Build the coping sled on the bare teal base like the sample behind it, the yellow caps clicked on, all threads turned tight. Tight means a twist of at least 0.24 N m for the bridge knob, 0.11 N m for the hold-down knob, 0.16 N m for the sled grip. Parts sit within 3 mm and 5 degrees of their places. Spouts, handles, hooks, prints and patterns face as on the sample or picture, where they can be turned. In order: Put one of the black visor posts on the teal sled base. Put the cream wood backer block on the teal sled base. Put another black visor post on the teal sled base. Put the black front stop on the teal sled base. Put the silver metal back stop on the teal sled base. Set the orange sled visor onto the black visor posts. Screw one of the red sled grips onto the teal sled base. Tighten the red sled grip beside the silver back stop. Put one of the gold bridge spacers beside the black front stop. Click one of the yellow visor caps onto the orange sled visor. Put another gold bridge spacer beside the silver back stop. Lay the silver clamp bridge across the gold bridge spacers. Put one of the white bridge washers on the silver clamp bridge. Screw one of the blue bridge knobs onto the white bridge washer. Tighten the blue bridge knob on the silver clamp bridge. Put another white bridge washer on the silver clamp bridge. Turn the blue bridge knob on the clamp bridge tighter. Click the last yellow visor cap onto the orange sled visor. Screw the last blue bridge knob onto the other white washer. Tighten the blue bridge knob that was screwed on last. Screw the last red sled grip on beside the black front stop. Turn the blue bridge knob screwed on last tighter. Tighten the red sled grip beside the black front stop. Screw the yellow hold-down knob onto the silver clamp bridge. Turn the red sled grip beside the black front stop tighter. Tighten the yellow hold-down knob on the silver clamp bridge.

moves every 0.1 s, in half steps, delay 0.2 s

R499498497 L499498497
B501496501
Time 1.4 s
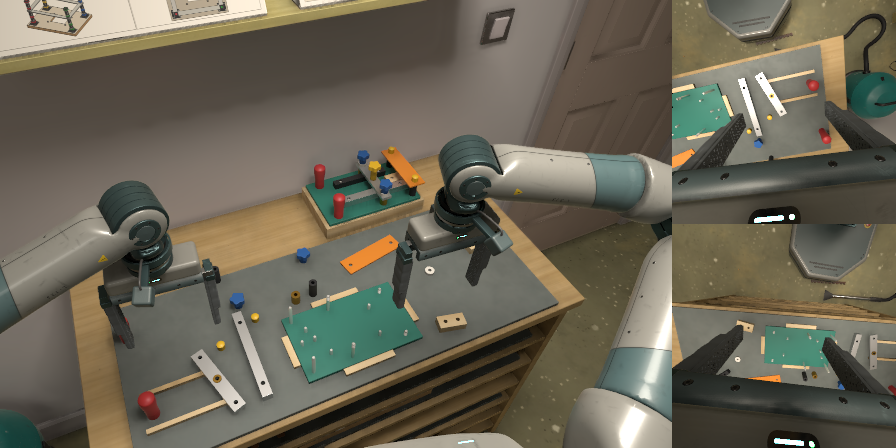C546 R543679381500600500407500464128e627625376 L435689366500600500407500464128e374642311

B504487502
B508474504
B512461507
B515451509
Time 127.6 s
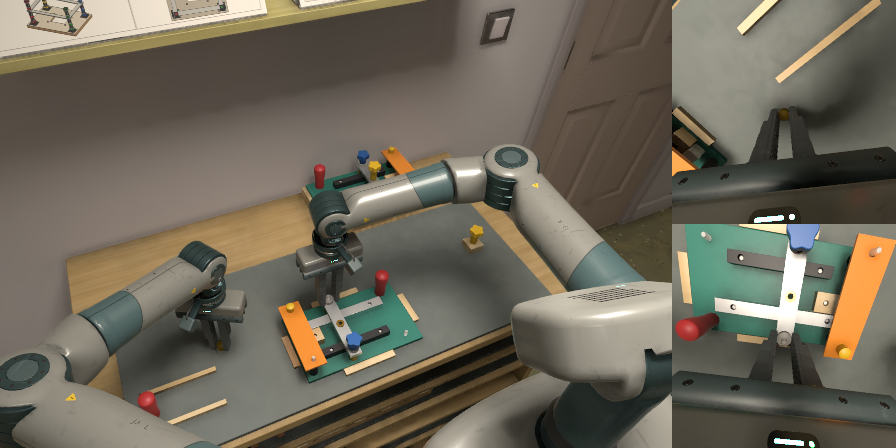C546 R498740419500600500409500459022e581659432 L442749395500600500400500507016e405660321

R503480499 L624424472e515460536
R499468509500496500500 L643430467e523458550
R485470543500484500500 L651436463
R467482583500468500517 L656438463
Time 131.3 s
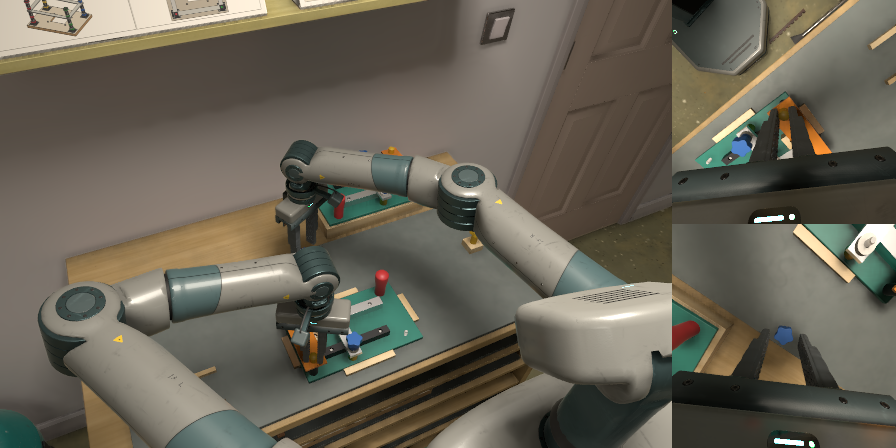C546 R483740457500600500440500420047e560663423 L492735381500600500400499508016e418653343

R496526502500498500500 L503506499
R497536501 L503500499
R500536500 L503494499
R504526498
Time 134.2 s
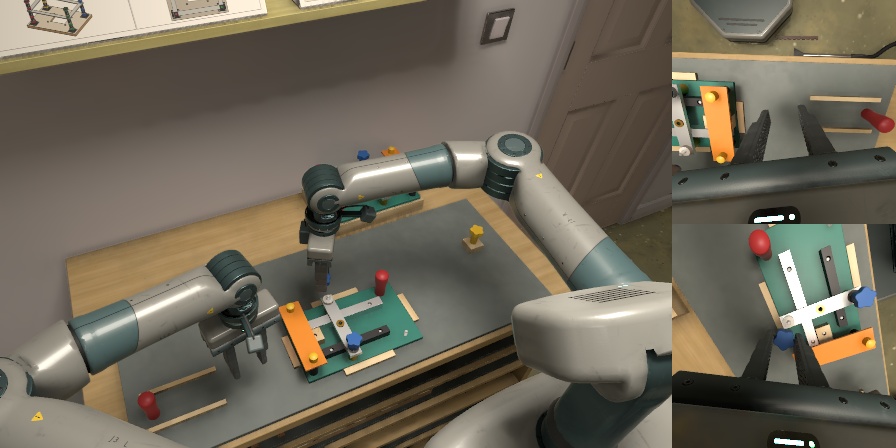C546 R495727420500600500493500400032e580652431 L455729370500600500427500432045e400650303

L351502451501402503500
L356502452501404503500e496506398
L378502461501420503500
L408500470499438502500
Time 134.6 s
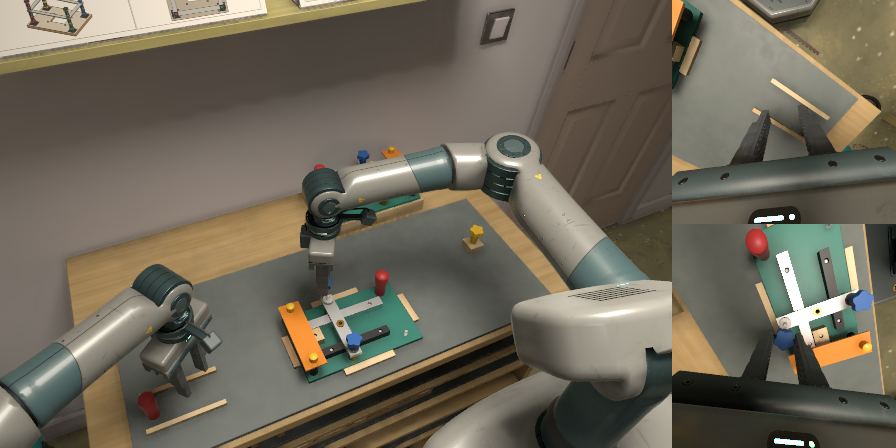C546 R495727419500600500494500400032e580652431 L433729363501600500468500405045e397652287

L445498482499462502500
L473498490
hold
hold
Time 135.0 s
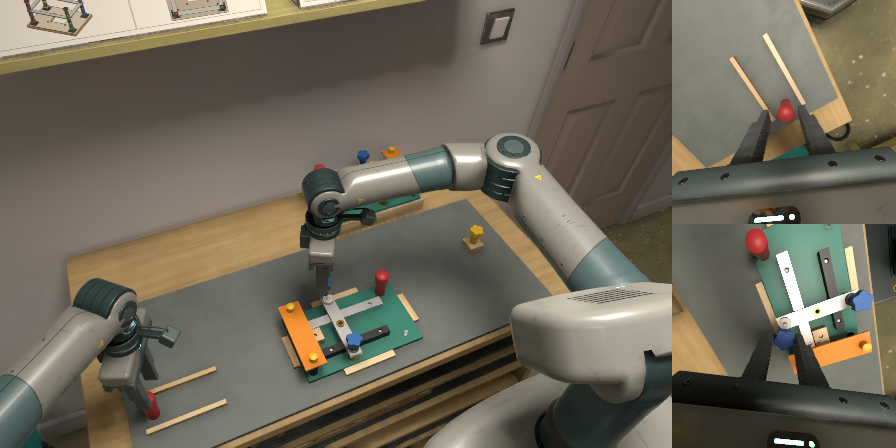C546 R495727419500600500494500400032e580652431 L415730358500600500508500400045e397653275

L503498499502500501500
L503498499
hold
R507500497
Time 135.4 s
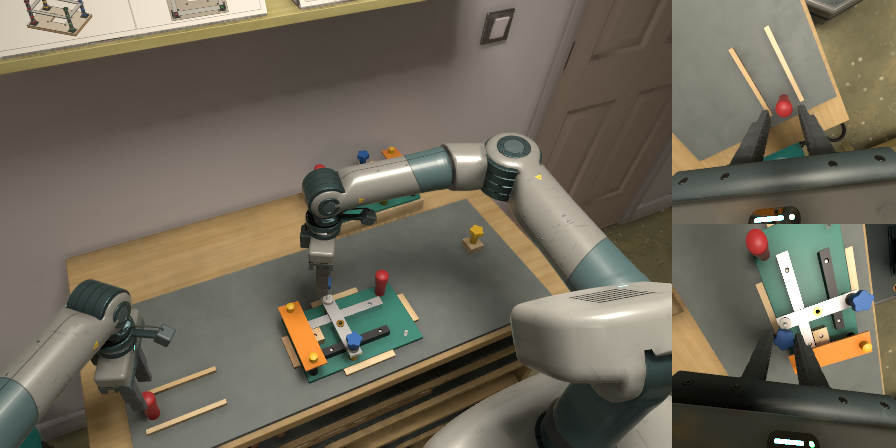C546 R496727419500600500494500400032e580652431 L414730358500600500510500400045e397653275

R514506497
R521514497
R518520497
R513524499
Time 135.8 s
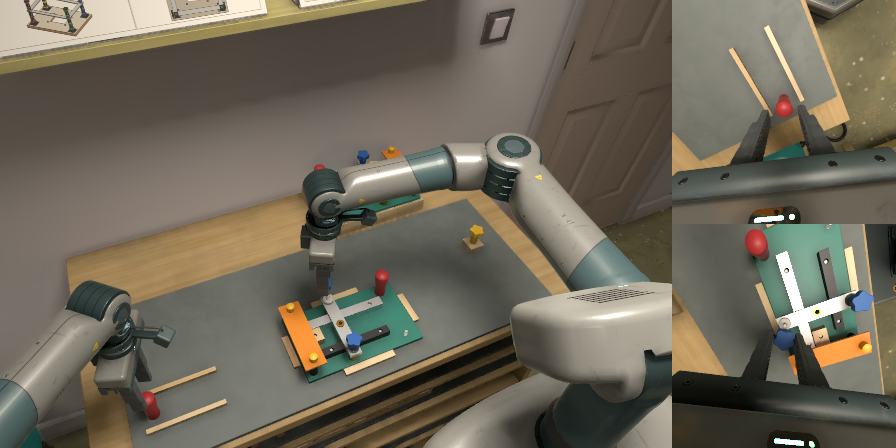C546 R496728419500600500494500400032e580652432 L414730358500600500510500400045e397653275

R508530498
R504530498
R504522498
R503510499
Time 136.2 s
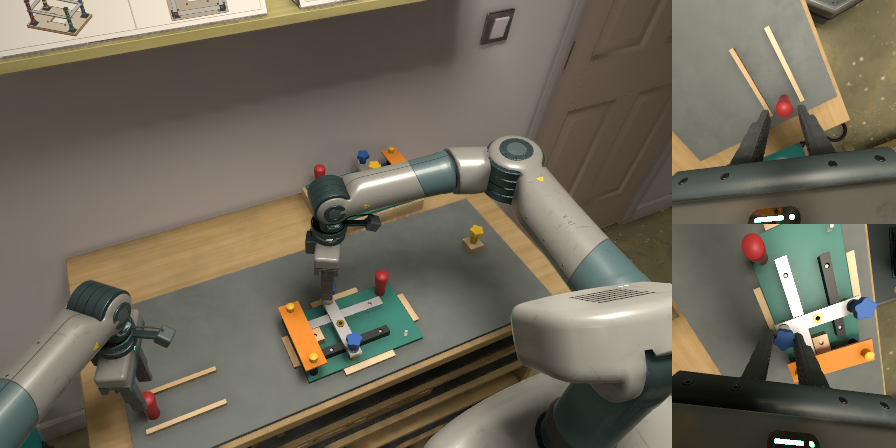C546 R498732419500600500494500400032e582656432 L414730358500600500510500400045e397653275

hold
hold
R503502499500546500500
R503502499500592500500
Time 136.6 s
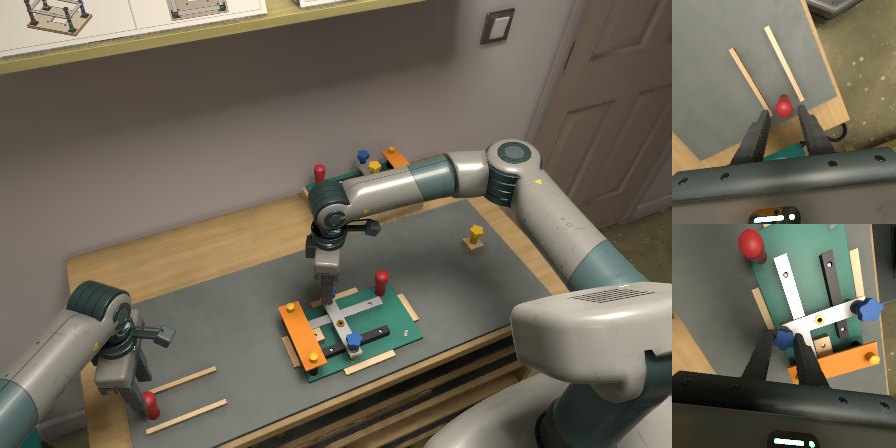C546 R498734419500600500494500400032e582656432 L414730358500600500510500400045e397653275

R504502500500628500500
R504502500500642500500
R504502500500648500500
R504502500500650500500e500500500
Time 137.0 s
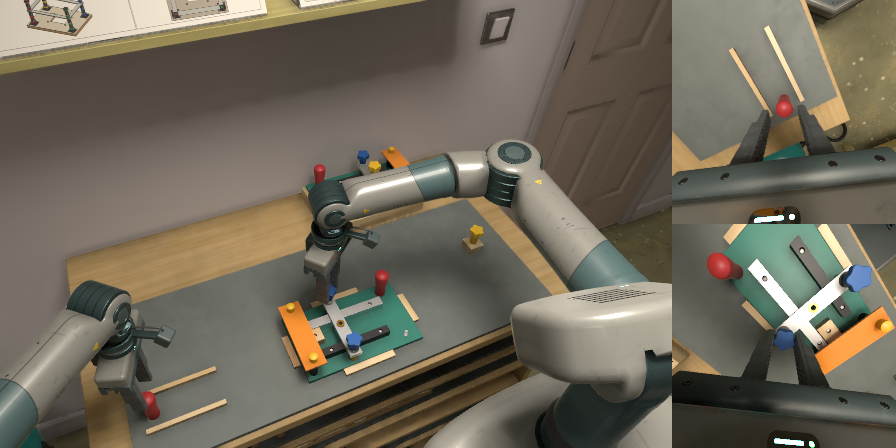C546 R498734419500600500449500414032e582657432 L414730358500600500510500400045e397653275

R504502500500650500500
R506502499500650500500
R506502499500650500500
R506502499500650500500
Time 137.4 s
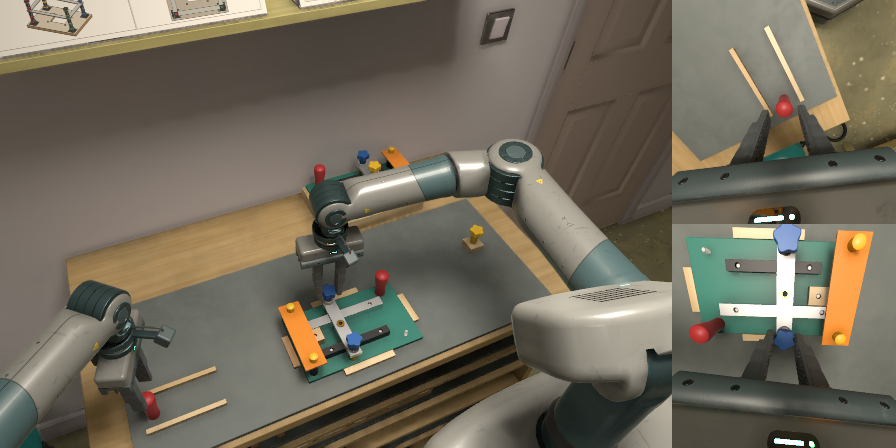C546 R499734419500600500400500490032e582656432 L414730358500600500510500400045e397653275

R506502499500648500500e498498499
R507502497500648500500
R505502496500650500500
R505502496500650500500
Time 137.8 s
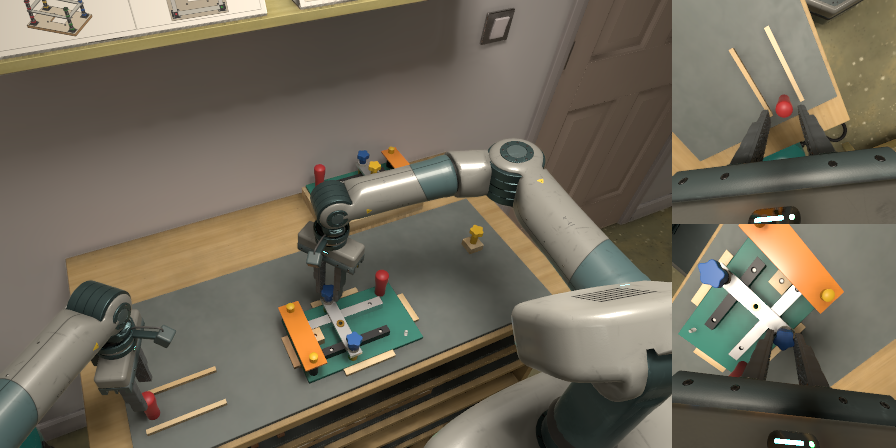C546 R499734419499600500425500566032e583656432 L414730358500600500510500400045e397653275

R505502496500650500500
R503502495500650500500
R502502497498650499500
R502502497498650499500
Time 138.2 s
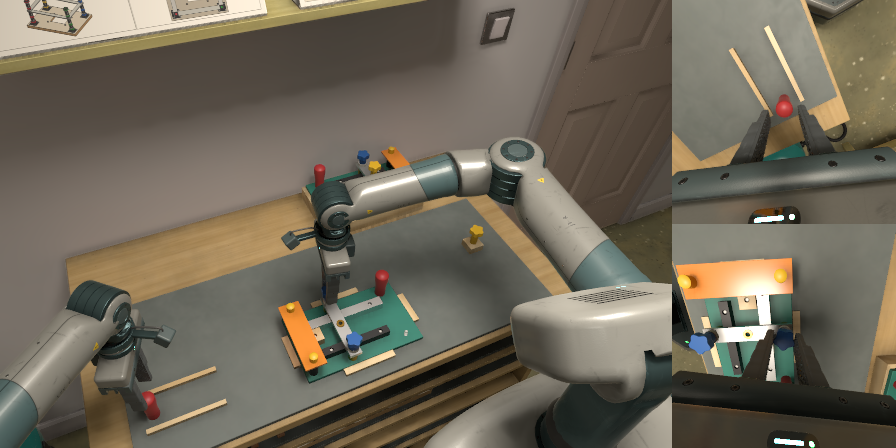C546 R499734419499600500499500600032e583656433 L414730358500600500510500400045e397653275

R502502497500650500500e492496497
R502502497500650500500
R502502497500650500500
R501502498500650500500
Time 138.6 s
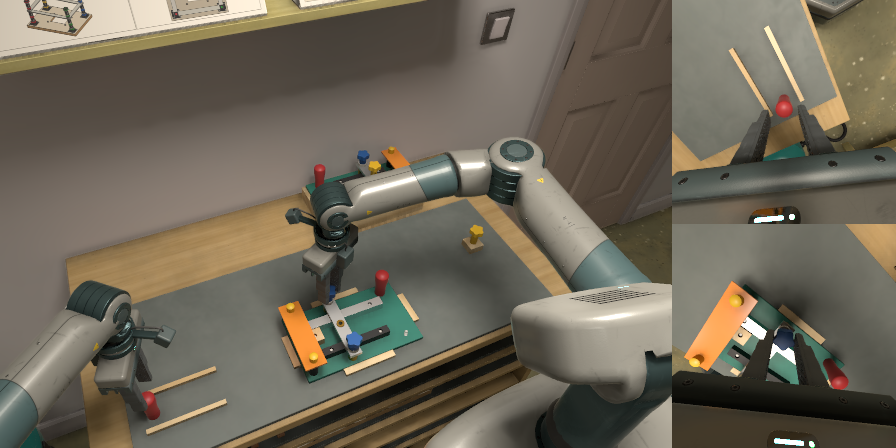C546 R499734419500600500573500568032e582655432 L414730358500600500510500400045e397653275

R501502498500650500500
R501502498499650502500
R501502498499650502500
R500502500499650502500
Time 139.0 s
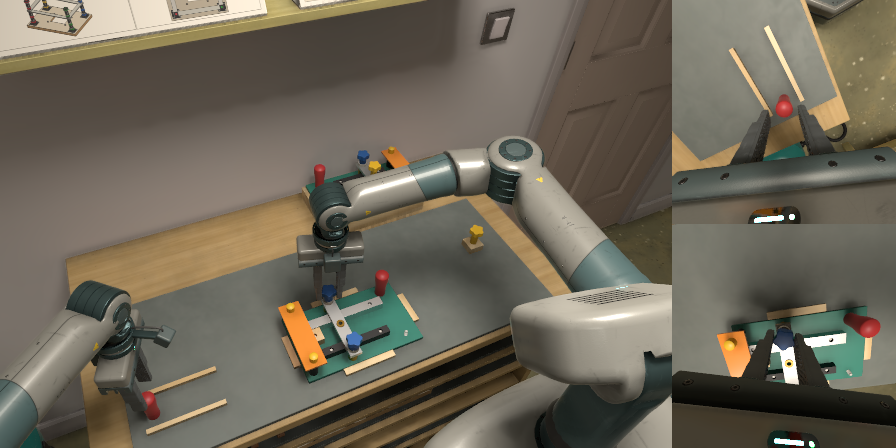C546 R499735418500600500600500493032e582655432 L414730358500600500510500400045e397653275

R500502500499648502500
R500502500499616502500
R503502499499570502510
R503502499499500502508e500498500
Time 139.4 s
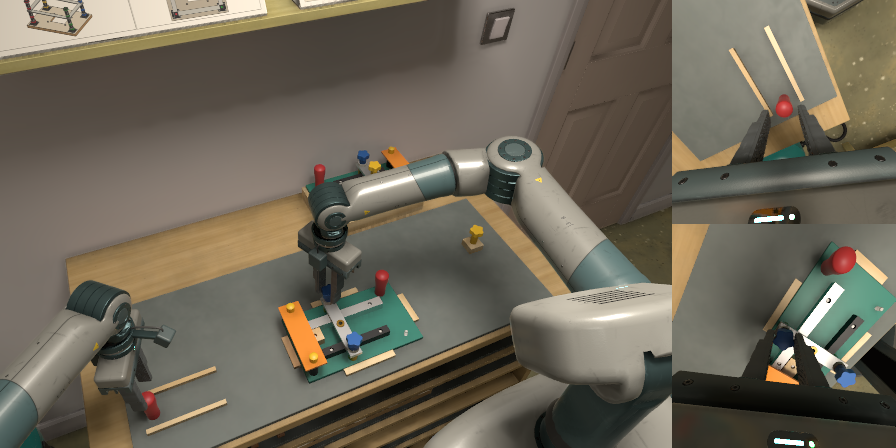C546 R498735419500600500565500424032e581655432 L414730358500600500510500400045e397653275

R504502500500432500500
R504498500500384500500
R504498500500360500500
R504498500500352500500
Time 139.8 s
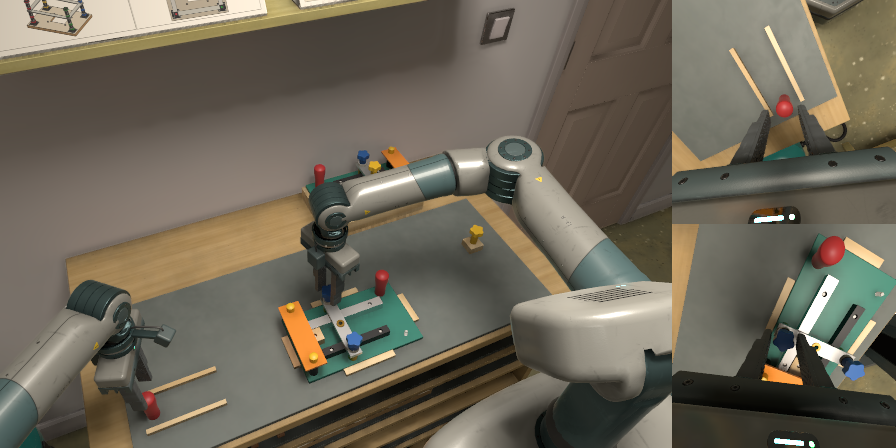C546 R498735419500600500578500438040e582654432 L414730358500600500510500400045e397653275

R503498499501348503500
R503498499501348503500
R503498499500348500500
R503498499500348500500
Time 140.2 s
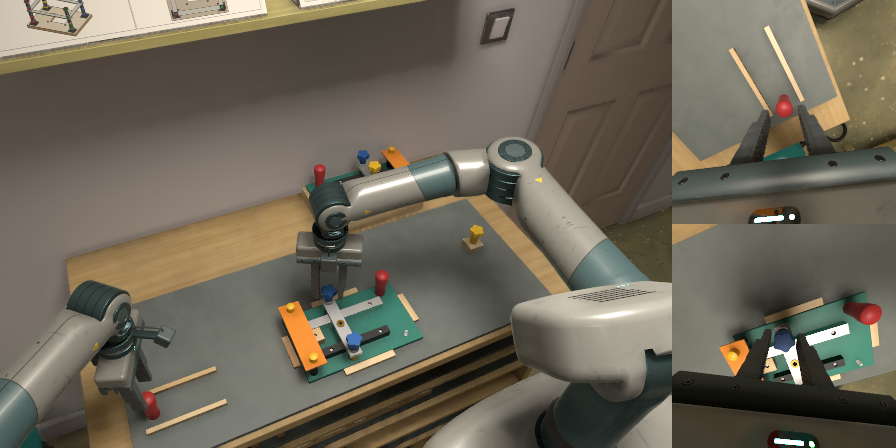C546 R499735419500600500600500506040e582655432 L414730358500600500510500400045e397653275

R501498498500348500500
R503498499500348500500e498498499
R503498499502348501500
R503498499500346500500
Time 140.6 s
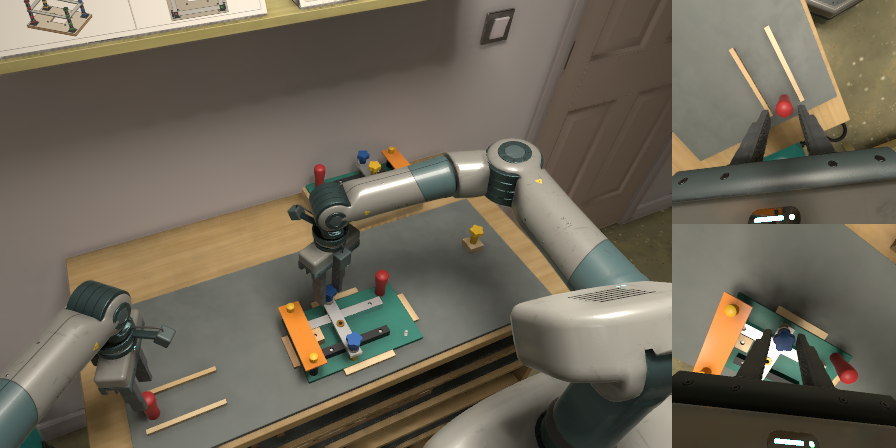C546 R499735419500600500562500579040e582656432 L414730358500600500510500400045e397653275

R503498499500346500500
R503498499500348500500
R503498499499348502500
R503498499500348500500
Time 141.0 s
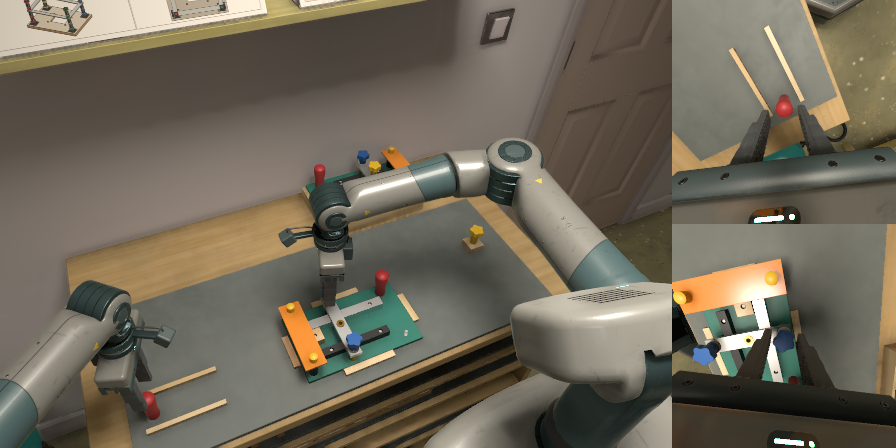C546 R499735419500600500470500596040e582656432 L414730358500600500510500400045e397653275

R503498499500348500500
R501498498500348500500
R501498498500348500500e498498499
R503498499500348500500
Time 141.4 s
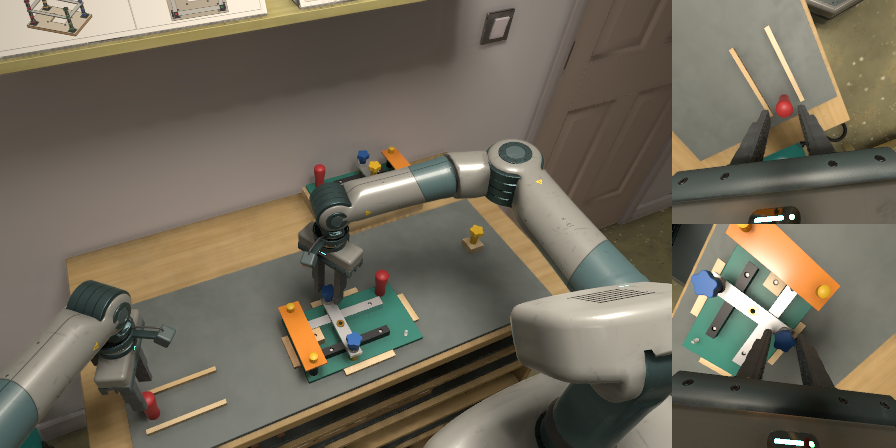C546 R499735419500600500409500541040e582657432 L414730358500600500510500400045e397653275

R503498499500348500500
R504498498500348500500
R503498499500348500500
R503498499500380500500
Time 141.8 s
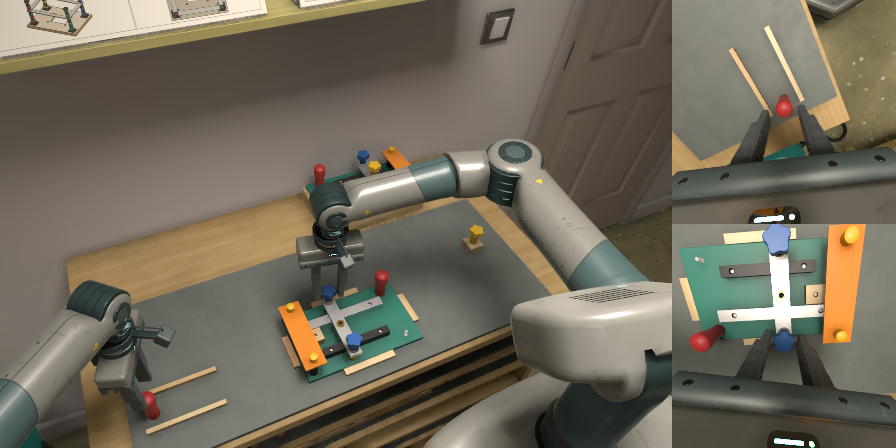C546 R499735419500600500409500458040e582656432 L414730358500600500510500400045e397653275

R503498499500428500486
R503498499500502500500
R503498499500570500500
R503498499500618500500
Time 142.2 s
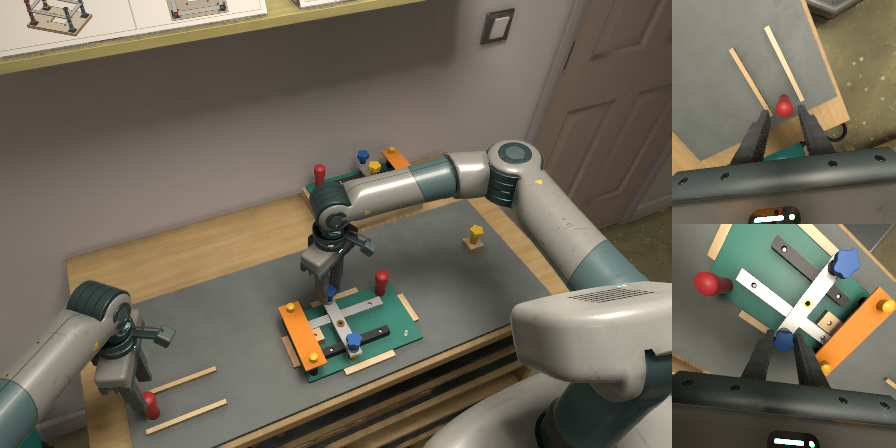C546 R499735419500600500439500421032e582657432 L414730358500600500510500400045e397653275

R503498499500642500493e498496499
R503498499500650500504
R503498499500652500500
R503498499500652500500
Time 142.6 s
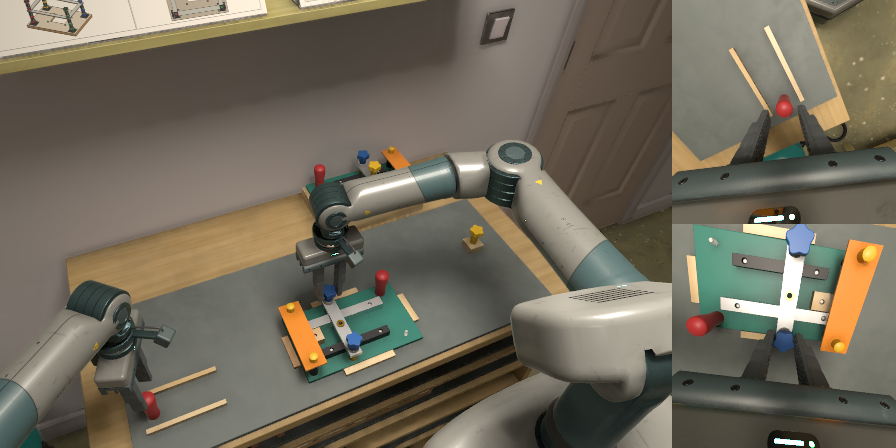C546 R499735419500600500405500469032e582657432 L414730358500600500510500400045e397653275

R504500498500652500500
R504500498500652500500
R504500498500652500500
R504500498500652500500e494500498
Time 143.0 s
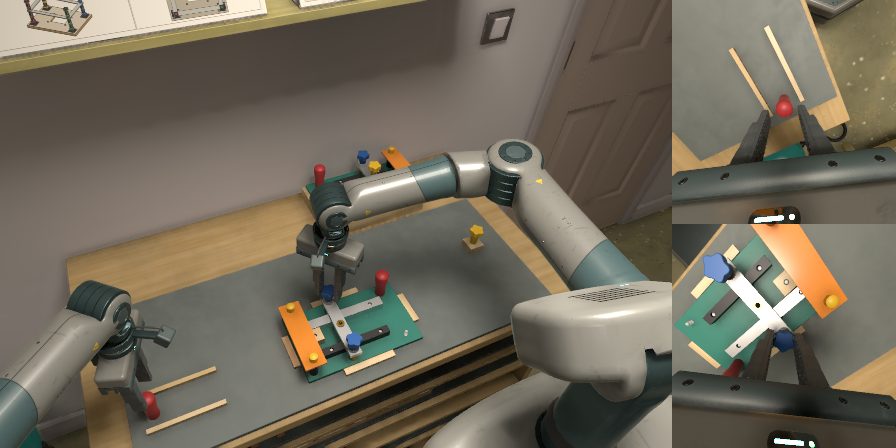C546 R499735419500600500420500560032e582656432 L414730358500600500510500400045e397653275

R504500498500652500500
R504500498500652500500
R504500498500652500500
R503500499500652500500e497498498
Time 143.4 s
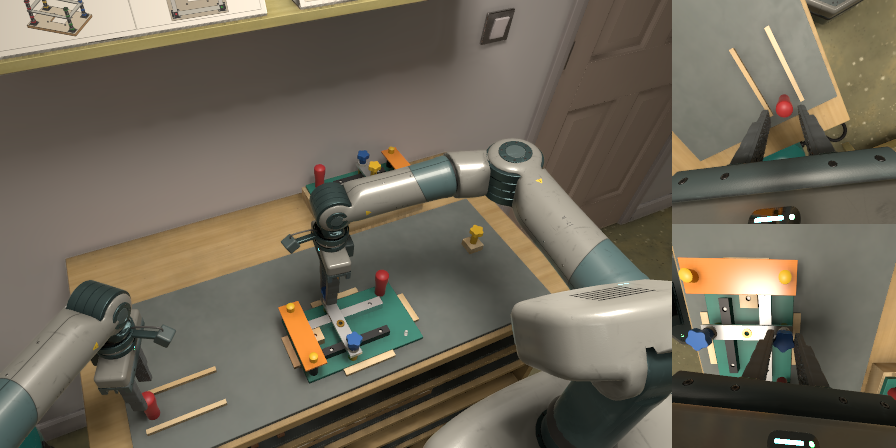C546 R499735419500600500492500600032e582656432 L414730358500600500510500400045e397652275

R503500499500654500500
R501500498500654500500
R501500498500654500500
R501500498500652500500
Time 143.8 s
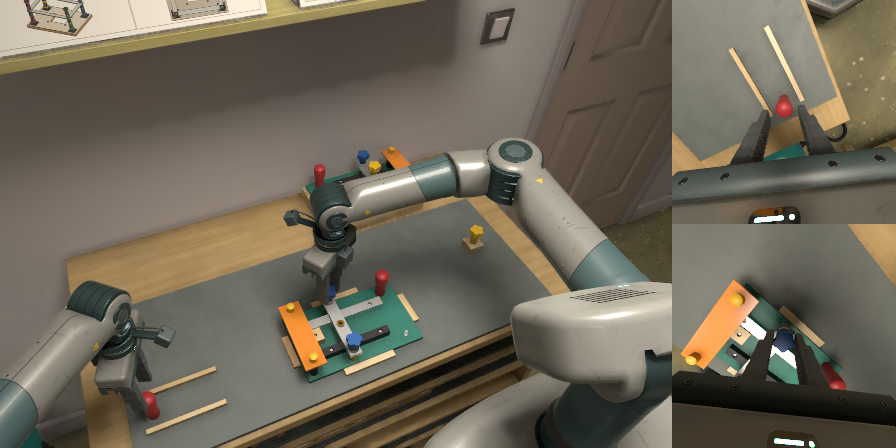C546 R499735419500600500570500572032e582656432 L414730358500600500510500400045e397653275

R503500499500652500500
R503500499500652500500
R503500499500652500500e498494499
R503500499500652500500
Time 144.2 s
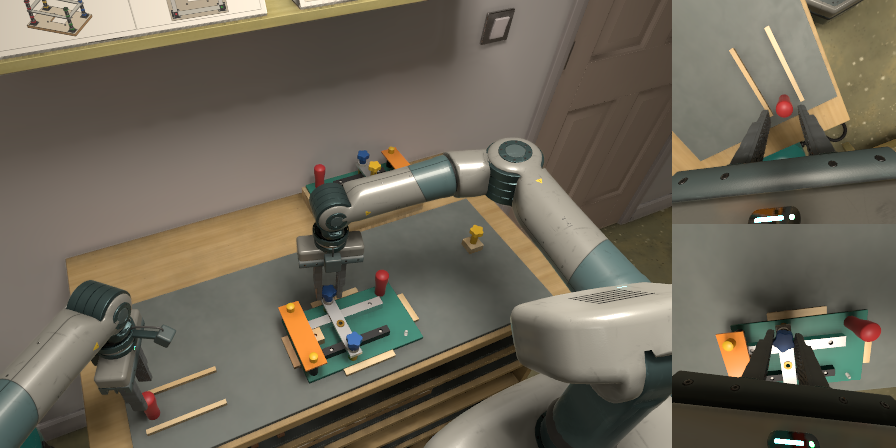C546 R499735419500600500600500495032e582656432 L414730358500600500510500400045e397653275

R503500499500652500500
R503500499500620500500
R503500499500574500500
hold
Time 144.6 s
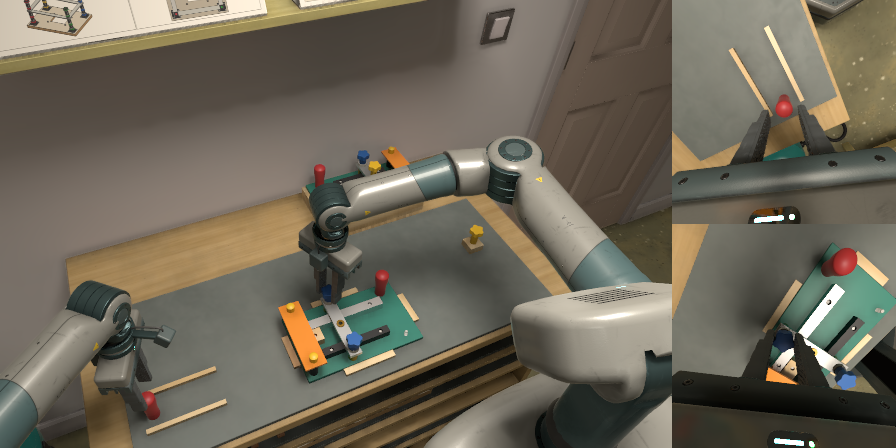C546 R499735419500600500564500424032e582654432 L414730358500600500510500400045e397653275

hold
hold
hold
R503500499500454500510
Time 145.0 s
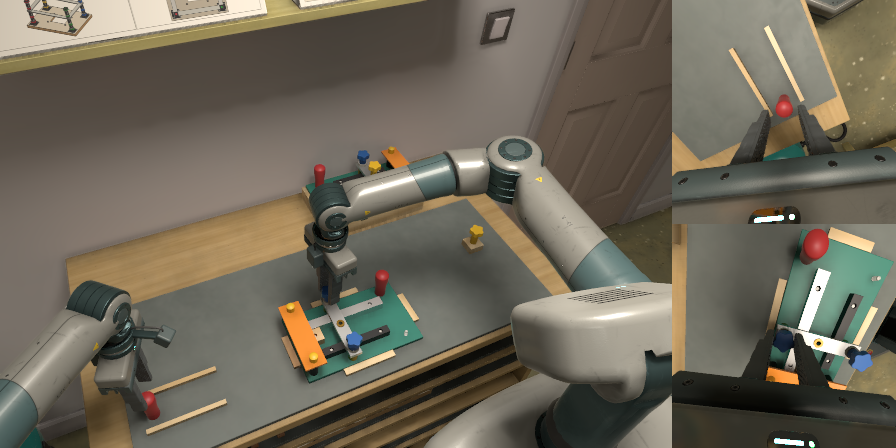C546 R499735419500600500553500415032e582654432 L414730358500600500510500400045e397653275

R503500499500408500508
R503498499499372502500
R501496498499360502500
R502496497500356500500
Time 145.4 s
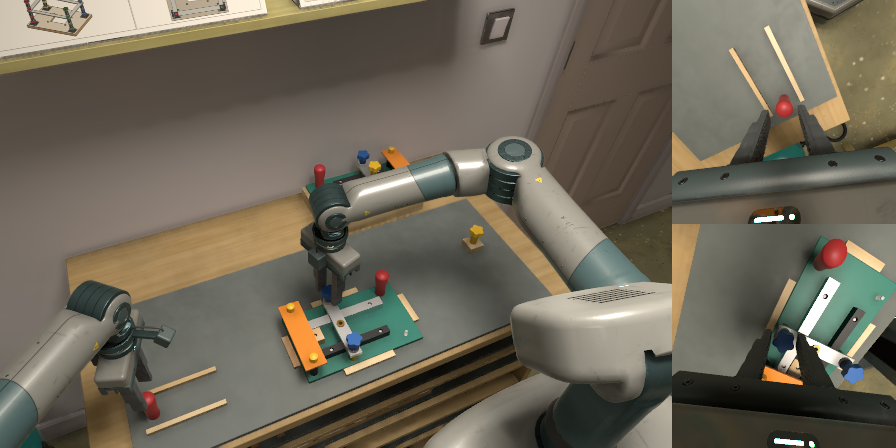C546 R499736419500600500581500441040e582655432 L414730358500600500510500400045e397653275

R502498497502354501500
R501498498502354501500
R503498499500354500500
R503498499500354500500e500502500
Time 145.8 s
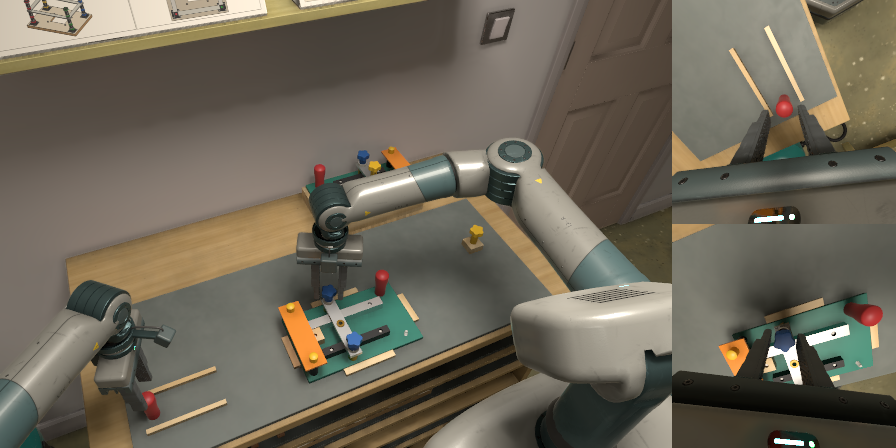C546 R499735419500600500598500517040e582656432 L414730358500600500510500400045e397653275

R503498499500354500500
R503498499500354500500
R503498499500354500500
R503498499500354500500
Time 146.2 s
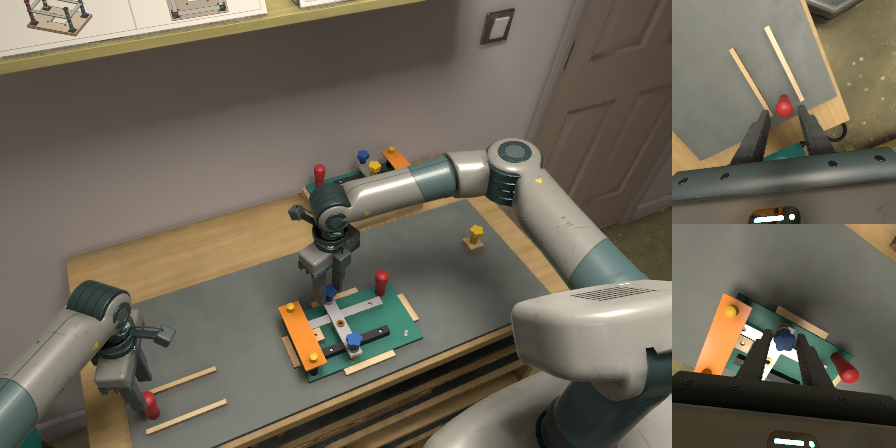C546 R499735419500600500555500584040e582656432 L414730358500600500510500400045e397652275

R503498499500354500500
R503498499500354500500
R503498499500354500500
R503498499500354500500
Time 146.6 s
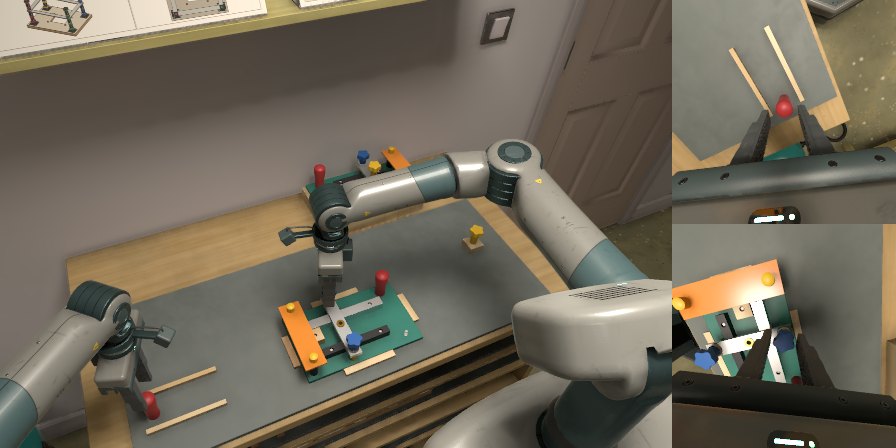C546 R499735419500600500486500599040e582656432 L414730358500600500510500400045e397652275

R503498499500354500500e497500501
R503498499500354500500
R503498499500354500500
R503498499500356500500
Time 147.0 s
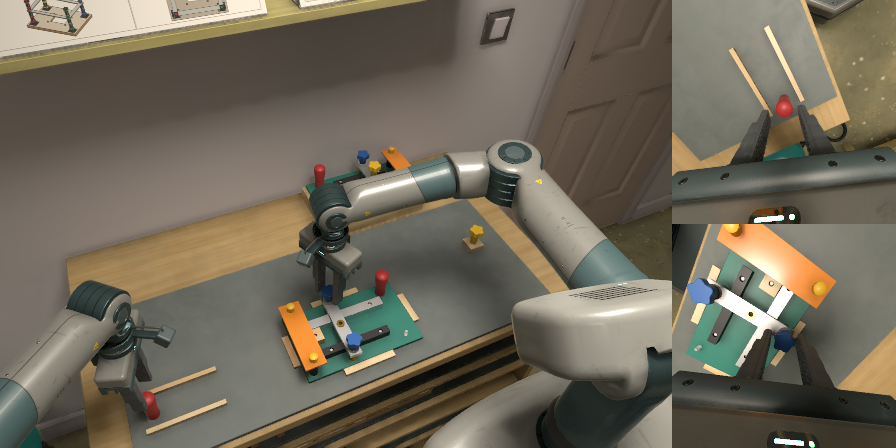C546 R499735419500600500418500558040e582657432 L414730358500600500510500400045e397652275

R503498499500362500500
R503498499500400500500
R502498497500450500486
R502498497500522500500
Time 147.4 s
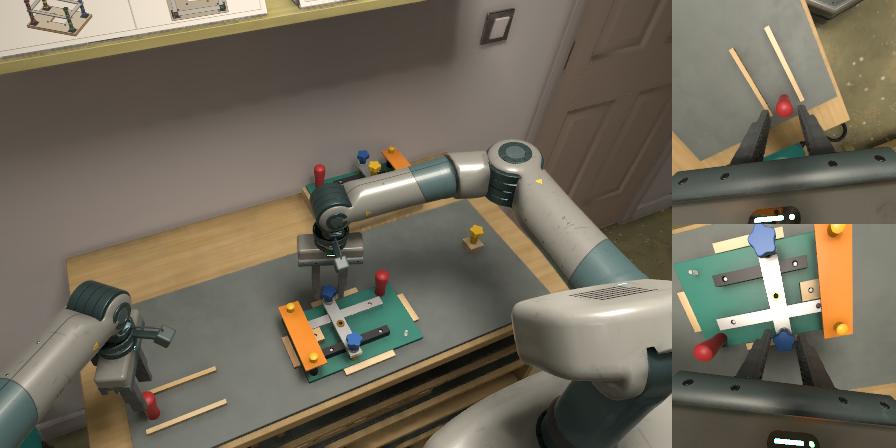C546 R499735419500600500403500477040e582657432 L414730358500600500510500400045e397652275

R502500497500582500500
R503500499500622500500e496498500
R503500499500638500500
R503500499500644500493
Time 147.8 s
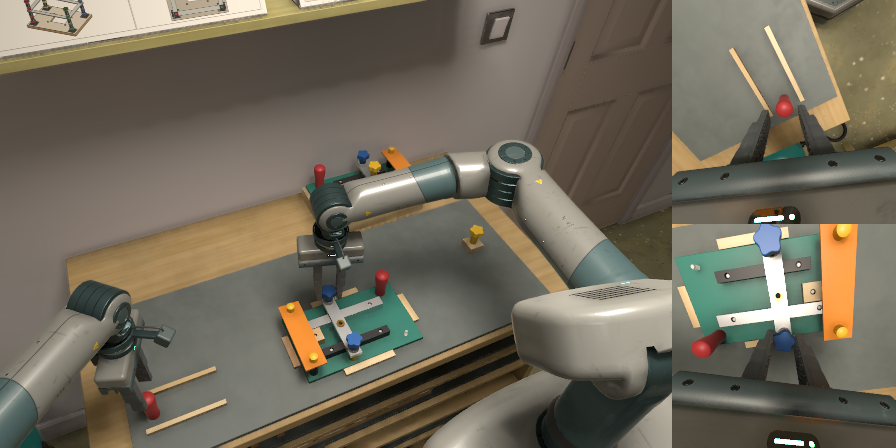C546 R499735419500600500400500504032e582657432 L414730358500600500510500400045e397652275

R503500499500646500504
R503500499500646500500
R503500499500646500500
R503500499500646500500e497498498 Le500502504
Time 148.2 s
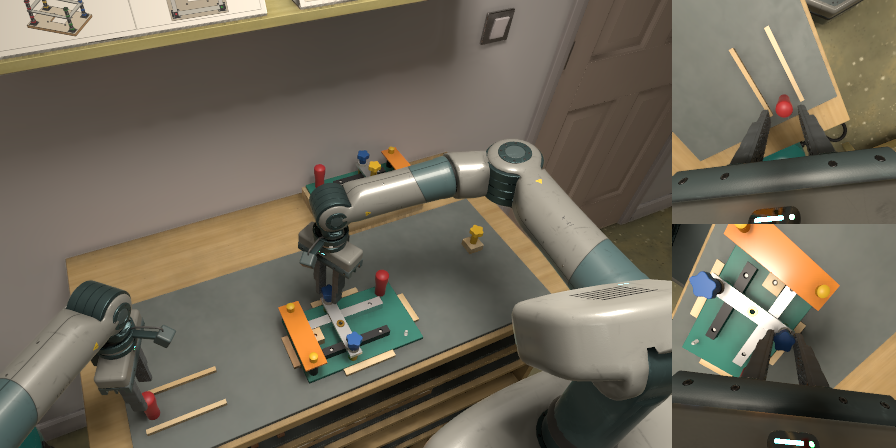C546 R499735419500600500434500575032e582656432 L414730358500600500510500400045e397652275

R501500498500646500500
R501500498500646500500
R501500498499646502500
R501500498499646502500
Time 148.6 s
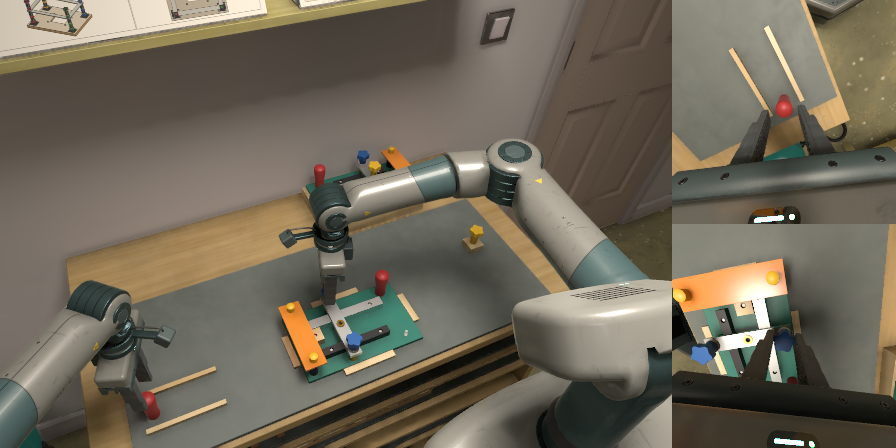C546 R499735419500600500510500600032e582656432 L414730358500600500510500400045e397653275

R503500499500646500500
R503500499500646500500e497498498
R503500499500646500500
R501500498500646500500
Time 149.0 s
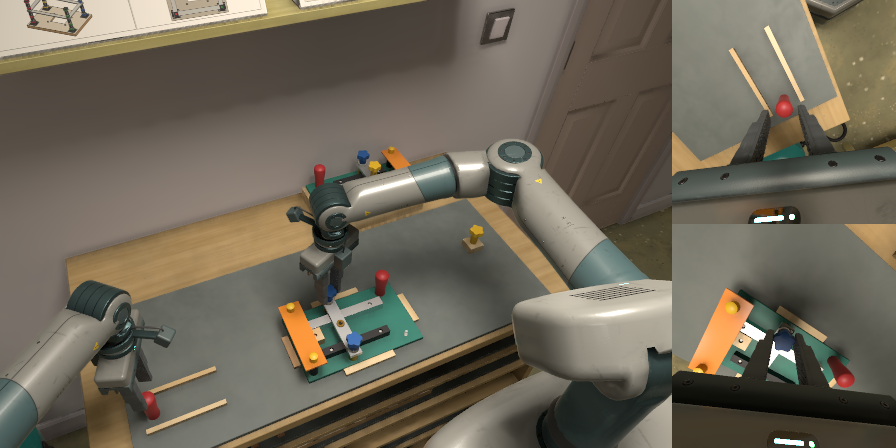C546 R499735419500600500572500569032e582656432 L414730358500600500510500400045e397653275

R501500498500646500500
R501500498500646500500
R501500498500646500500
R503500499500646500500
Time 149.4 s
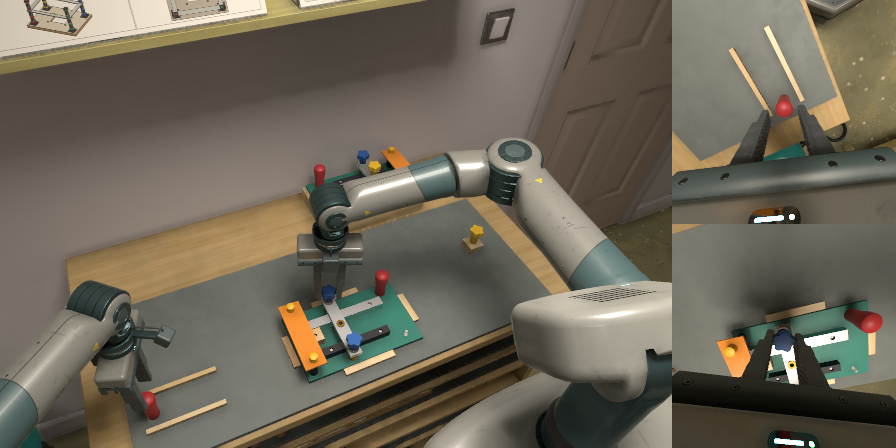C546 R499736419500600500600500494032e582656432 L414730358500600500510500400045e397653275

R503500499500638500500e498494499
R503500499500600500500
R503500499500558500500
hold
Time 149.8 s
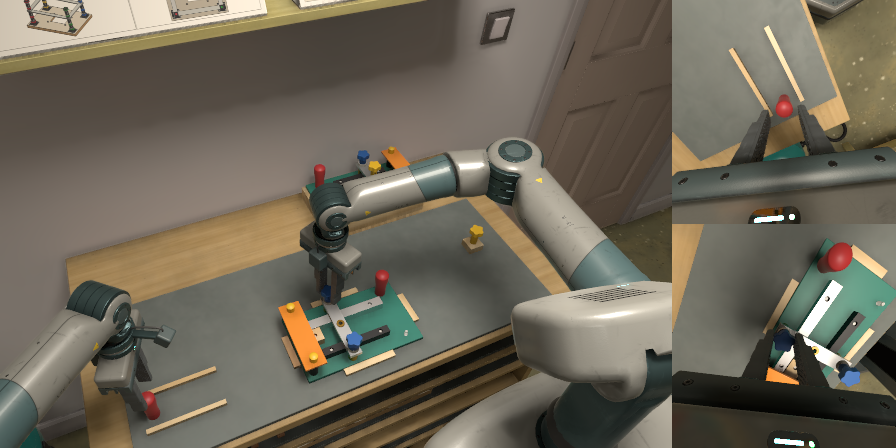C546 R499736419500600500561500421032e582655432 L414730358500600500510500400045e397653275

hold
hold
hold
R503500499500454500510 L503518499
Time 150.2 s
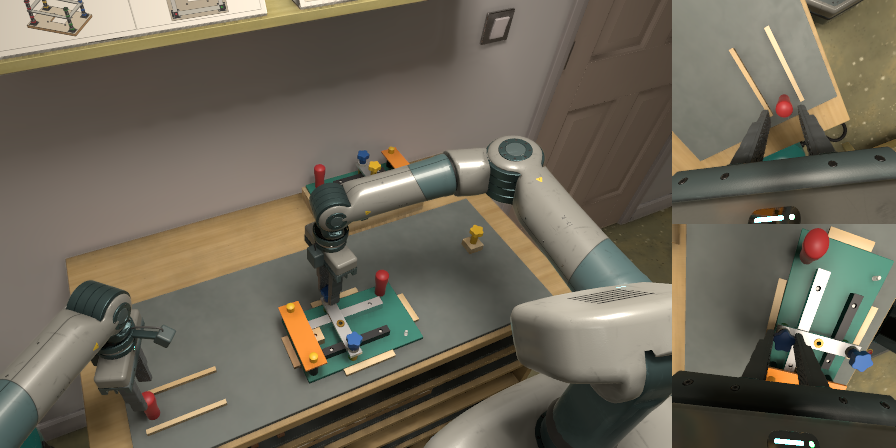C546 R499736419500600500553500415032e582654432 L414730358500600500510500400045e397653275

R503500499500408500508 L504540498
R501500498500372500500 L504552498
R501498498500360500500 L503552499
R502496497502356501500 L503540499
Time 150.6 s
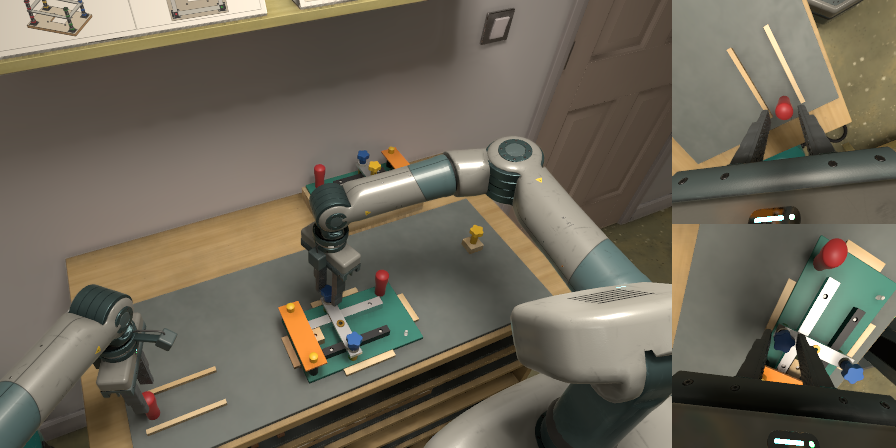C546 R499736419500600500581500441040e582655432 L414735358500600500510500400045e397655275

R504496498501354503500 L501526498
R503498499499354502500 L501512498500500500500
R503498499500354500500 L503504499500500500479
R502498501500354500500
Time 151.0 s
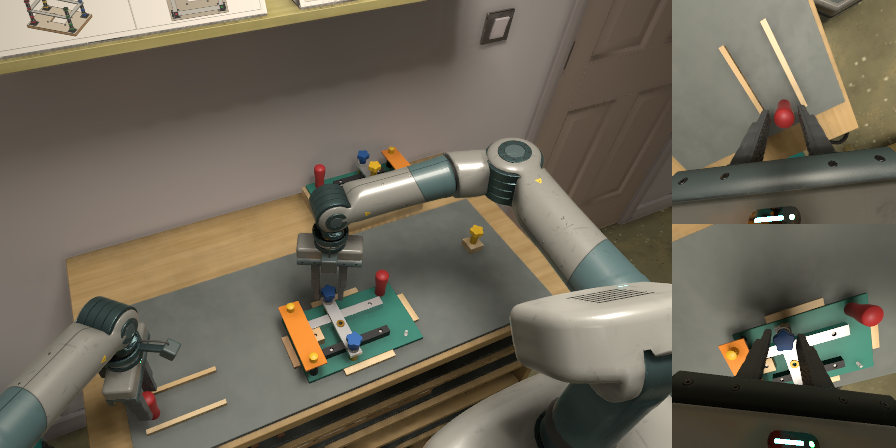C546 R499736419500600500598500517040e582656432 L414740358500600500510500400045e397657276

R501498498502354501500e494500498 L503502499
R503498499500354500500
R503498499500354500500
R503498499500354500500 L504502498500500500494
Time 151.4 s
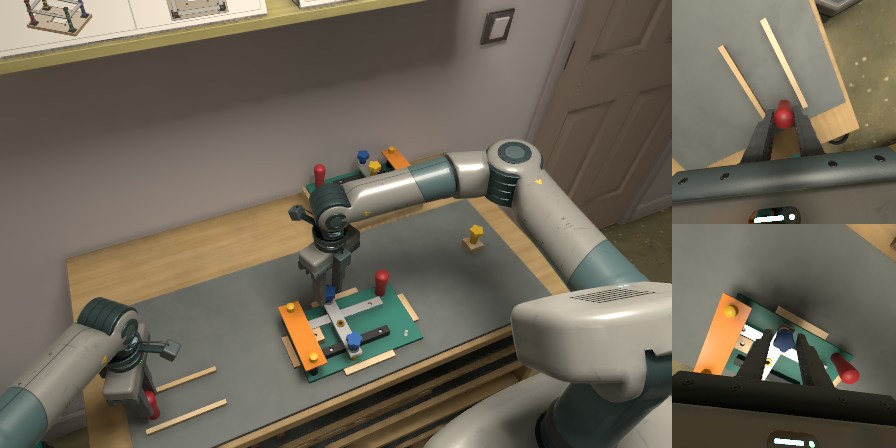C546 R499736419500600500555500584040e582656432 L414741358500600500510500400029e397656276

R503498499499354502500
R503498499499354502500
R503498499500354500500
R503498499500354500500
